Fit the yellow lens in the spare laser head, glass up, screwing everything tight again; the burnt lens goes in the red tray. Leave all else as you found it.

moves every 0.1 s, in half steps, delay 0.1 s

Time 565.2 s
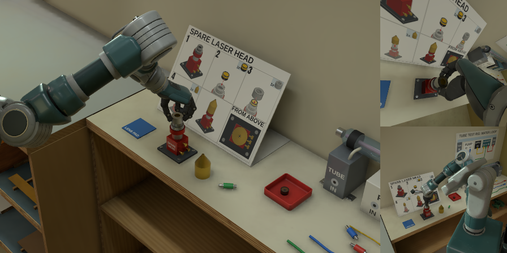C536 R495771630500600500597501525028t514525624i524569625m505568625r490542556l478541551e480668561

R495498498500500500500t500499500i500501500m500502500
R497498499500464500500t500499500i500502500m500502500
R499498498500420500500t500496500i500504500m500504500
R500498496500394500500t501491500i500508500m500509500r500500503l500500503e531516410
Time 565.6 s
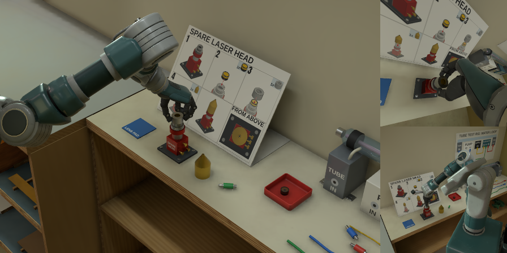C536 R495771630500600499592500539033t513523624i525571625m505571625r490541557l478541551e481668559

R499498496499388498500t502493500i499506500m501506500r500499504l500499503e514502432
R496498500501400497500t502497500i499502500m501502500r500501505l501498506
R496498501502418499500r500499505
R499498503502432499500r500499505l501499504
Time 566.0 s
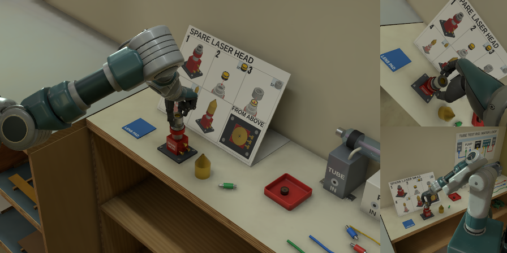C536 R495772630500600499541501591046t515516624i524577625m506577625r490541561l479540556e484668546

R500494504504428499500t500501500l500500502e434446604
R497494503502410499500r500500502l500500502e468490575
R494500496498394501500e513534532
R496502491498388501500e542562503
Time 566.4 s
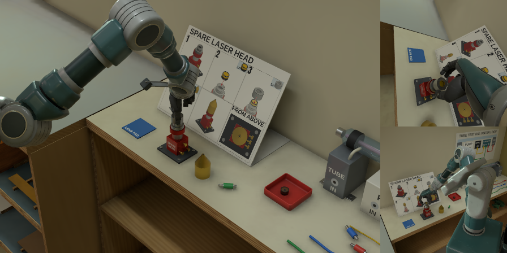C536 R495771631501600501483500599044t515517624i524576625m506576625r490540566l479539559e473659562

R499502492498388501500e544574508
R500500496499388498500
R498498501500388500500e518576551
R496498501500388500500
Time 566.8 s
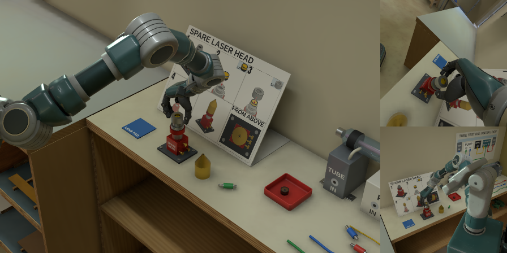C536 R495771630501600501417501556044t515517624i524576625m506576625r490540566l479539560e480671565

R497500499500388500500
R495498498500388500500e479562577
R495498498498404501500t500504500i500495500m500495500
R496498500498446501500t500510500i500490500m500490500e477530546
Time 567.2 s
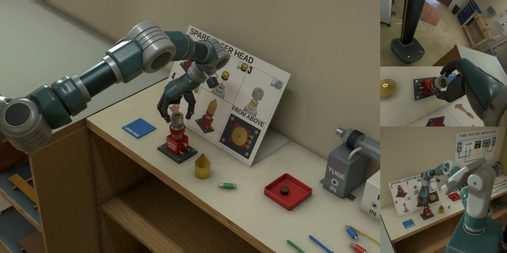C536 R495771630500600501402500479044t515517624i524576625m506576625r490540566l479539560e478683579

R496498500500484500500t500512500i500488500m500488500
Rt500510500i500494500m500494500
R499498496500520500500t501509498i499495499m500496498r500500499l500500499e513508484
R499500498500560500500t503525492i498488496m499489495r500500497l500500497
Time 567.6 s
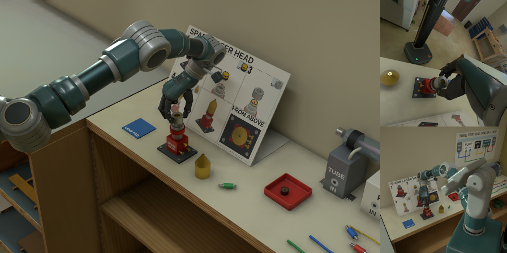C536 R495771630500600500406500466030t515523625i525569626m507569626r490540566l479539560e475686584

R499500498500596500500t505536485i497482494m499483492l501500497
R497498497502610499500t505535485i497481493m499482492r500500497
R497498497502614499500t505535485i497480493m499481492r500500497l501501497
R497496497501614502500
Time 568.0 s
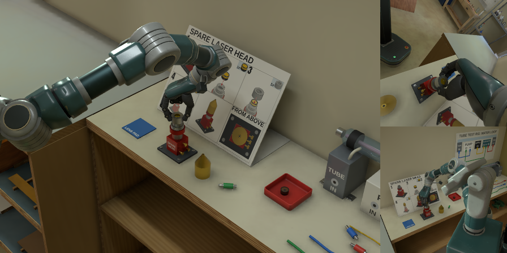C536 R495772630500600500405500531027t514526624i524568625m506568625r490540563l479539557e481680571

R497496499501614502500r500500497
R496496500502614499500t505534485m500483492r500500497l500500498
R496496500502614499500t505532487i497481494m501484493l500500498
R496496500502612499500
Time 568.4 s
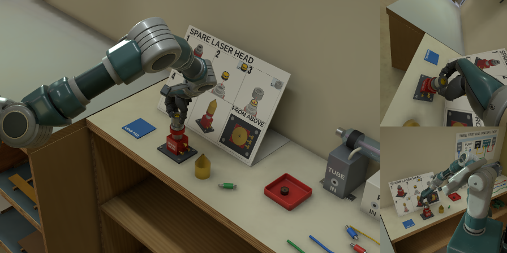C536 R495772630500600500458500591027t514526624i525568625m505568625r490540559l479540553e482669556

R496496500500612500500t505531488i497483494m500485494r500501498l500501498
R496496500500612500500
R496496501502612499500t505530489i497484495m499486494e478480526
R498496501502612499500r499501499l500501499e502508516
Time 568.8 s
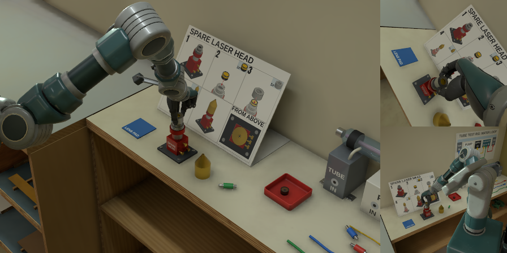C536 R495772630500600500537500593027t514525624i524568625m506568625r490541557l479541551e476660555

R498496501500612500500t505531488m500486494e525538509
R497498499498614501500t505532488i497483495r499501499e530554520
R496496500498596501500e523552530
R496496500500554500500
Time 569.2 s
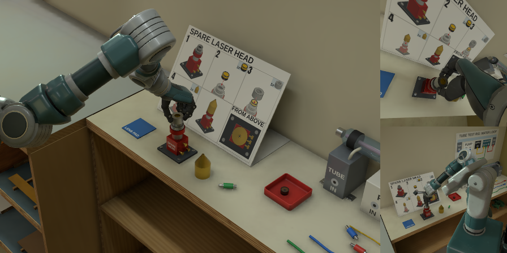C536 R495772630500600500593500538027t515526624i524568625m506568625r490542556l478542551e479665558

hold
hold
R497496499500500500500t503527491i498485495m500488495r500501500
Rt501512497i499494498m500495498
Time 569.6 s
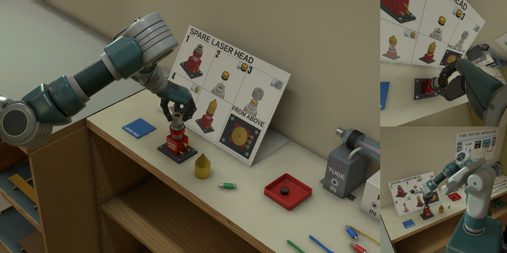C536 R495772630500600500597500524027t515525624i524568625m506568625r490542556l478542551e480669561

R497496499500502500500t500499500i500501500m500501500r500499500
R497496499500494500500t500499500r500499500
R497498499499456498500t500498500i500502500m500501500
R499498498499414498500t500499500i500502500m500502500
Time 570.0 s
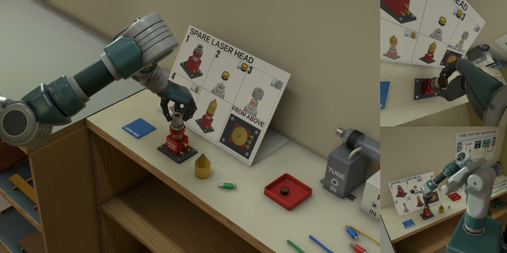C536 R495772630500600499594500535032t515523624i524570626m506570625r490541556l478542551e481669558

R499498496500392500500t500496500i500504500m500504500e531516410
R499500496500390500500t500492500i500506500m500507500r500498503l500499501e513500435
R497500499502406499500t500494500i500504500m501505500r500499506l501498505
R496498500502428499500t500497500r500499505l500498504
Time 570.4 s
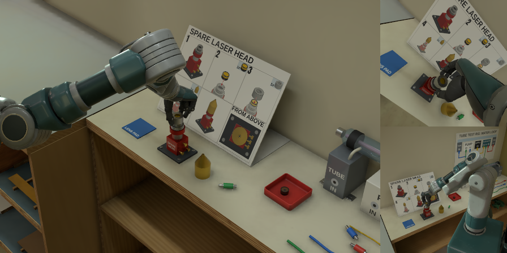C536 R495772630500600499552501585042t515518624i524575626m506575625r490540558l478541551e485670546

R498498501502440499500t500501500r500500503l501499506
R499496503504438499500t500501500r500500502e427438609
R498494505504418499500r500500502l501500504e454478590
R495498498500398500500r500500502l500500502e502524542
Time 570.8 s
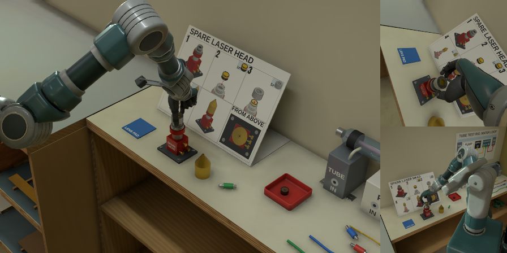C536 R495771631501600501507499600044t515517624i524576626m507576625r490540562l479539558e475659558

R497502493496388501500r500500502e538558509
R499502492497388499500r500500502e547572505
R500500494497388499500r500500502e540580519
R497498497499388498500
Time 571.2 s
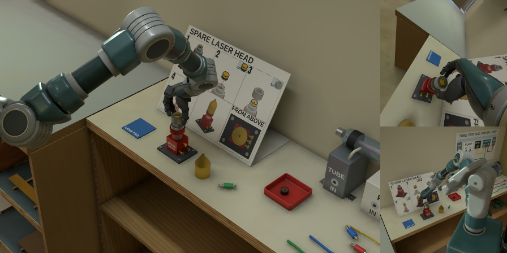C536 R495772630501600501433500574044t515517624i524576626m507576625r490540565l478539559e478667563

R499500498500388500500
R496498501500386500500e495572573
R496500500498386501500
R497500497498398501500t500503500i500496500m500497500e465548581
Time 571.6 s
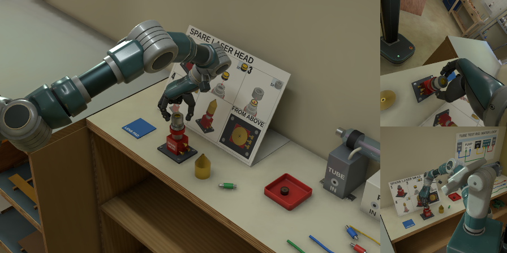C536 R495771631501600501400501502044t515517624i524576626m507576625r490540566l478539559e480680574

R495500498500438500500t500509500i500491500m500491500
Rt500512500i500488500m500488500
Rt500511500i500494500m500493500
R499498496500512500500t501500500i499498500m500499500
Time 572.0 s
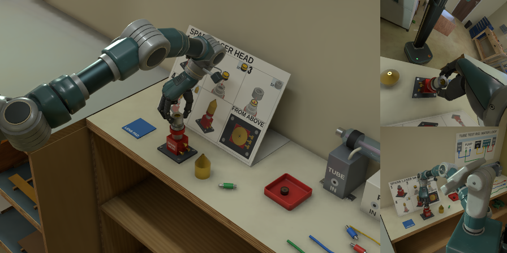C536 R495771630500600501406500465030t514523625i524569626m507568626r490540566l478539559e475685584

R499498498500552500500t502516496i498491497m499493497r500501499l501500499e525498464
R499498498500590500500t504530489i498483494m499485493r500500497l501500497
R499498496501610502500t505539483i497478492m499481491
R499498496501614502500t506537484r500500497
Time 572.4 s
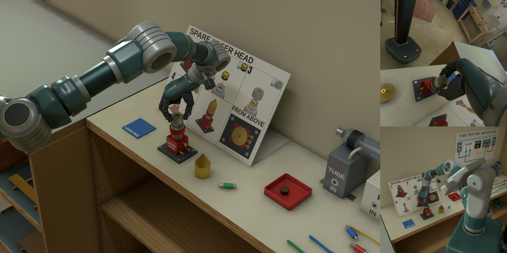C536 R495772630500600500400500507027t513526624i524569626m506568625r490540564l479540557e479683577

R497496497500614500500t507538484i496476492m500480492r500500497l500500498
R495496498502614499500l500500498
R495496498503616501500t508537484r500500497l500501498
R497496497503616501500t507535485i497479493m498482492r500501497l501501498
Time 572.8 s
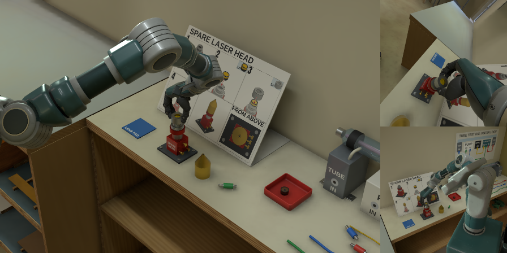C536 R495772630501600500436500577027t513526624i524568626m507567625r490540561l479540555e482672561

R497496497500614500500t507532488i498480494m498483493l500501498
R495496498500614500500t506529489i498482494m499485494r500501497l500501498
R496496500500614500500t506528491m500486495l500501498
R496496500503614501500t506526491i497483495m500488495r500501498e483484516
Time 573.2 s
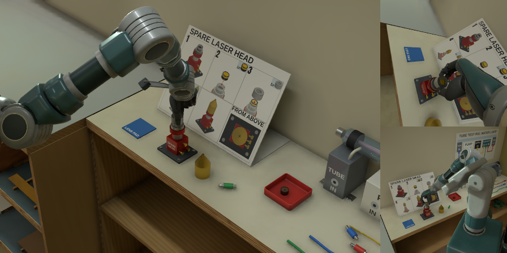C536 R495772630500600500513500599027t514525624i525568626m506567625r490541558l479541552e478662554

R494496500502614499500t506526492i497484496e507512506
R494498500500614500500t505526492i497485496m500490496r499502499e529542501
R496498500499614503500e531554518
R495496498498604501500t504519495i498490497m500493497r500501500e511540543
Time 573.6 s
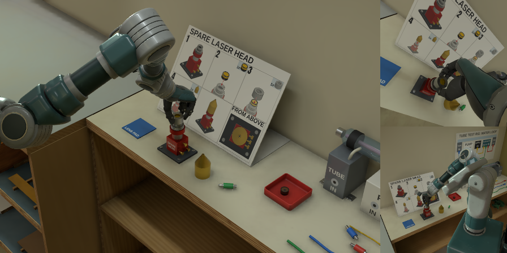C536 R495772630500600500581500559027t514524624i524567626m506566625r490542556l479542551e479663555

R493498499500564500500t501506499i500497499m500498499r500499500
R494498500499526498500t500499500i500501500m500501500r501499500
Ri500501500m500501500
R496498500500492500500t501498500i500502500m500501500
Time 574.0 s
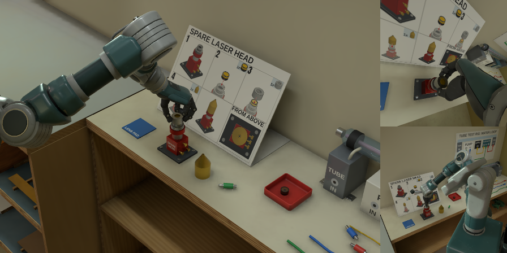C536 R495772630500600499597500523031t513523624i525569626m505568625r490542556l479542551e480668562

R497498499500450500500t501498500i500502500m500502500
R499496498500410500500t501495500i500506500m500505500r500499502l500499501e530510419
R498498494500390500500t501494500i500507500m501509500r499499504l500499504
R496498495502390499500t501496500i499505499m501506500r499499503l500499503e507494443
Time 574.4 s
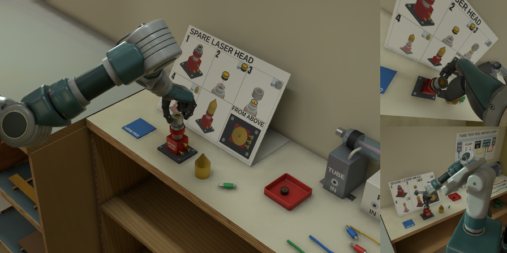C536 R495772630500600499572501569041t514518624i524575626m506574626r491541558l478541552e484670549

R497500499502404499500r499499506l500499505
R498498501501420497500
R500496504503426497500m500499500r500500504l500500503e442444586
R500494504504414499500i500499500r500500502l500500502e454470585
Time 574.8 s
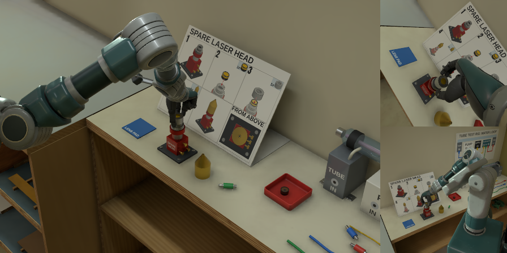C536 R495772630501600499525500597045t515517624i524577625m506577625r490540563l478540557e480664550

R496496501500398500500t500501500r500500502e494514550
R494502491496390501500r500500502e530552516
R500502489498388501500e536564516
R500500494498388501500l501499501e533574528
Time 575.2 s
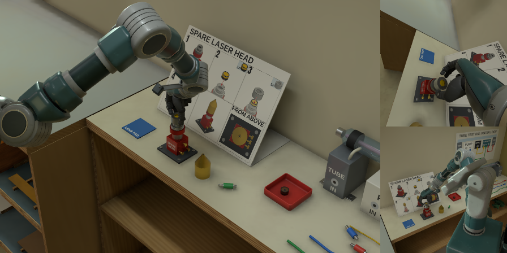C536 R495772631501600501453500588044t515517624i524576625m506576625r490540566l478540559e477663562

R497498499499388498500
R497498499499388498500
R496498500500388500500e497572572
R496498500498400501500e493568563
